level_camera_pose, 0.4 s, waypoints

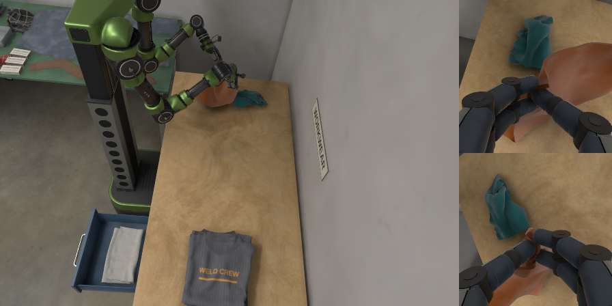R 167 1314 1361, 32 93 20, -29 30 -91, 0, tips 0 -9 146, 12 6 147, -12 6 147. L 70 1308 1550, 56 83 -1, 8 -7 -99, 0, tips 0 5 146, 12 -5 147, -12 -4 146. Base. Camera 2432, 8 82 57, 99 -10 0
R542828590532593520471530409000t500500500i500500500m500500500 L518827637556583499508493401000t500500500i500500500m500500500 B500500500

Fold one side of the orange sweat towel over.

R547813578542588521458540418000t500514493i500489495m500489495 L528813630567574498493504400000t500471481i500525486m500520489
